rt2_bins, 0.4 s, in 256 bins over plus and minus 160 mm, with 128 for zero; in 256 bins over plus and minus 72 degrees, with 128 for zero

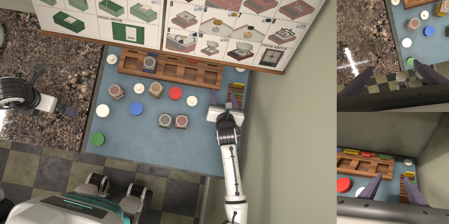R 681 -402 139, 72 7 -69, 9 -100 0, 68. L 439 175 279, 0 0 -100, 0 -100 0, 128. Base. Camera 401 -239 1158, 15 3 -99, 26 -96 1

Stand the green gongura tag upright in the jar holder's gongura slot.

0 131 75 103 128 129 128 120 128 128 128 128 128 128 0 128 128 128
